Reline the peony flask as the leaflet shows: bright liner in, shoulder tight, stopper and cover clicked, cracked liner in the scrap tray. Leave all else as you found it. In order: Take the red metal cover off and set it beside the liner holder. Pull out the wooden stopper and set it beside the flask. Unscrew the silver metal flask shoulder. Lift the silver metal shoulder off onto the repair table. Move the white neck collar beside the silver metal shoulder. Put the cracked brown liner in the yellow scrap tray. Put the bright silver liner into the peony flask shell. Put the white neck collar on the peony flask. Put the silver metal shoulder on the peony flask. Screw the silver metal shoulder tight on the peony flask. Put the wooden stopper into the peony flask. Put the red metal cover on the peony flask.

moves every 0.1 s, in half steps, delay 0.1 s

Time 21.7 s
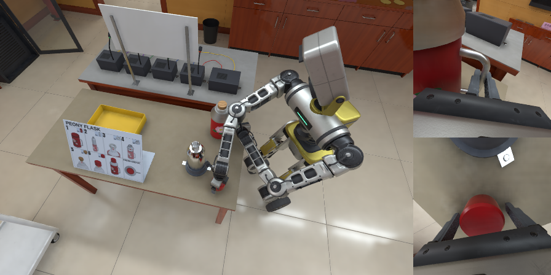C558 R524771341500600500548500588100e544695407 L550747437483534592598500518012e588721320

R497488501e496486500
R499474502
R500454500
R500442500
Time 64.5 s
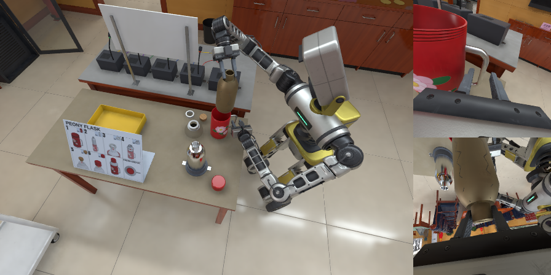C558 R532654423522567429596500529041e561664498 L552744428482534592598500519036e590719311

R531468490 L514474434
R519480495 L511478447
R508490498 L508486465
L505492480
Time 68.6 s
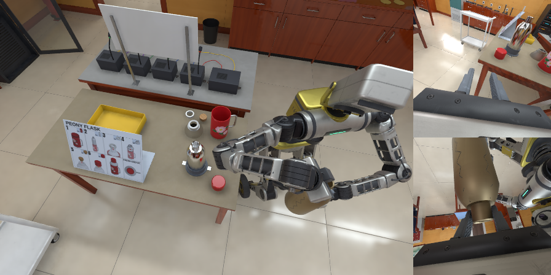C558 R598647298573567514481500598041e523662329 L609738312406534493492500600036e727715338

B500500547
L497498501 B500500541
B500500535
B500500529
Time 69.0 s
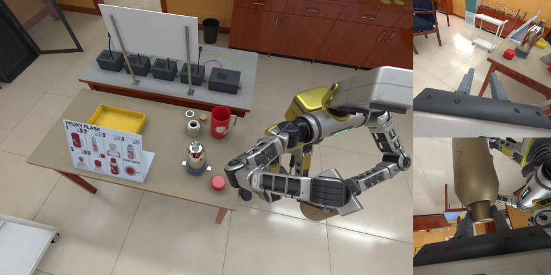C558 R611647293570567524468500595041e533662313 L620737309408534480479500598036e734715351

B500500523
B500500517
R497498501 B500500510
hold
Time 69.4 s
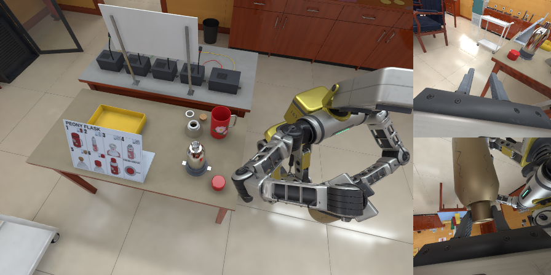C558 R617647292569567528462500593041e539662306 L625737308409534474473500596036e737715359

B502500498
B506500493
L500502500 B510500488
B513500484
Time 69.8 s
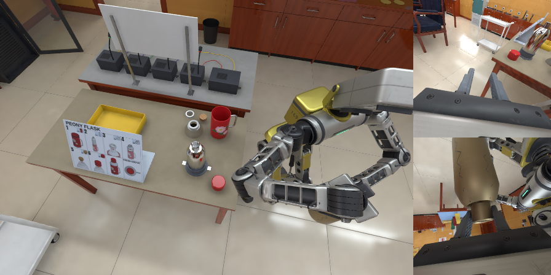C558 R616647290569567527463500593041e539662305 L625737306409534475474500596036e737715357

B517500480
B521499475
B524499470
R498500499 L498500499 B527499466
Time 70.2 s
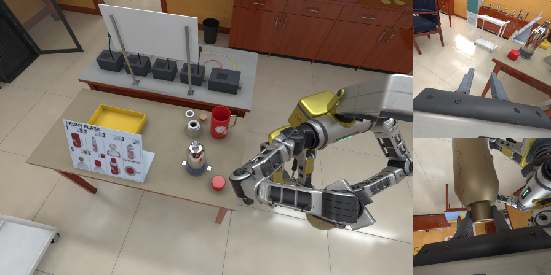C558 R613647285571567523470500595041e537662305 L622737300408534481480500598036e737715345

B531499462
B535499458
L500500500 B538499454
B541498450
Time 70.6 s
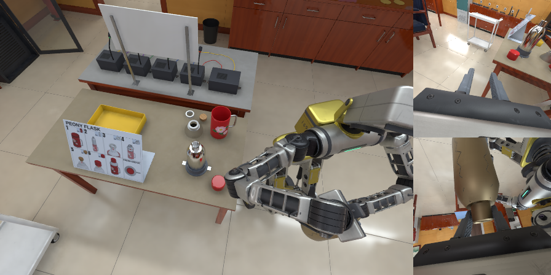C558 R605647275573567514481500598041e532662304 L616737290406534492492500600036e736715321

R499498502 B544498446
B547497443
B549497440
B552497436
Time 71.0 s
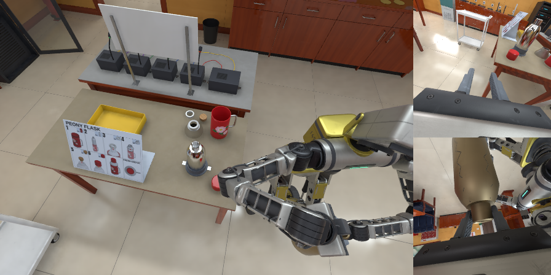C558 R593647264574567502498500600041e526662305 L606737276406534508509500600036e730715289

B555497433
B557496430
R498498499 B559496428
B561496425
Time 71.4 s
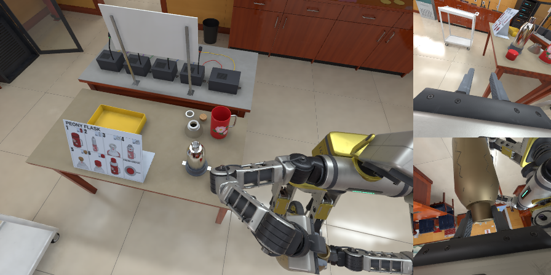C558 R576647253573567487518500598041e519662306 L591737262410534527529500596036e716715250

B563496423
B565495421
B566495419
L499500502 B568495417
